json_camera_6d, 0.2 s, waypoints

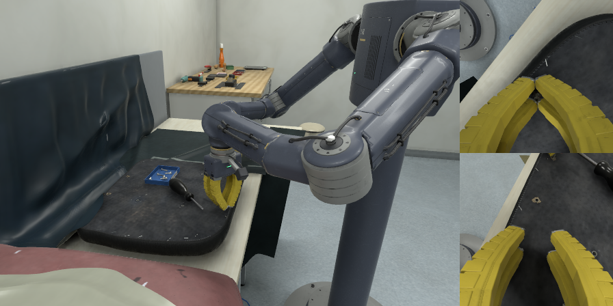R -8 57 1061, 1 89 -46, -100 -2 -5, 31. L -17 147 867, 1 93 36, -80 23 -56, 0. Camera 563, 1 -92 -39
{"right": {"position": [-0.008, 0.057, 1.061], "rotation": [0.053, -0.458, -0.887, -0.999, -0.017, -0.051], "gripper": 0.031}, "left": {"position": [-0.017, 0.147, 0.867], "rotation": [0.606, 0.276, -0.746, -0.795, 0.225, -0.563], "gripper": 0.000}}

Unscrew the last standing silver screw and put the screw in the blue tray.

{"right": {"position": [-0.007, 0.063, 1.063], "rotation": [0.044, -0.456, -0.889, -0.999, -0.008, -0.045], "gripper": 0.030}, "left": {"position": [-0.012, 0.150, 0.869], "rotation": [0.774, 0.203, -0.599, -0.632, 0.294, -0.717], "gripper": 0.015}}
